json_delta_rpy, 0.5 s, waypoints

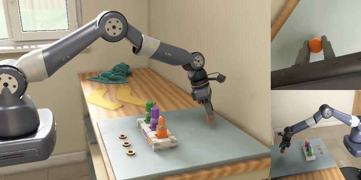R 769 -37 86, 31 -20 -93, -55 -83 -1, 28. Base. Camera 239 -863 497, 25 92 -31, 96 -27 -2

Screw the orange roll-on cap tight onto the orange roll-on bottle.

{"arm": {"position": {"x": -168.3, "y": -38.1, "z": 76.8}, "rotation": {"roll": 0.1, "pitch": 0.5, "yaw": -6.6}, "grip": 0.00}, "base": {"forward": 0.0, "left": 0.1, "turn_left": 0.0}}
